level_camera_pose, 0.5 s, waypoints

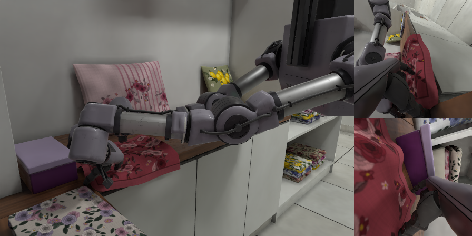R -340 359 822, -44 77 47, -76 -5 -65, 63, tips 15 -7 124, 25 99 126, 5 43 74, -11 40 66, -27 38 60. L -217 358 674, -50 76 42, -55 10 -83, 62, tips 15 6 124, 25 -99 126, 5 -44 74, -11 -40 66, -27 -38 59. Base. Camera 376, 0 27 96, 100 -1 0
R415590455456577547424495435063t500500500i500500500m500500500r500500500l500500500 L446590419450576542445510417062t500500500i500500500m500500500r500500500l500500500 B500500500

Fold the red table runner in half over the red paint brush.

R415591455456577547424495435062t501501500i500501500 L446591418451576542445510417062t501500500i500501499l500500499
